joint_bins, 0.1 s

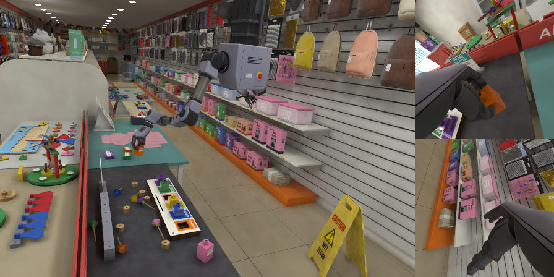R joints 40 38 49 158 69 -154, 542 -698 329, -35 -46 -82, 62 -77 16, 96, tips 15 -12 123, 26 105 124, 5 106 125, -16 106 122, -40 102 103. L joints -11 27 89 -9 -90 110, 301 550 161, 0 0 -100, 28 -96 0, 39, tips 15 -18 124, 23 -72 125, 5 -72 126, -12 -43 56, -28 -40 51. Torso joints 696. Base. Camera -1258 1244 745, 75 -60 -28, -60 -79 8

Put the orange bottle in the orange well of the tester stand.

128 128 128 128 128 128 255 128 128 128 128 128 128 128 128 128 128 128 128 128 128 128 128 128 128 128 128 128 64 128 128 128 128 128 128 128 128 128 128 128 128 128 128 128 128 128 128 128
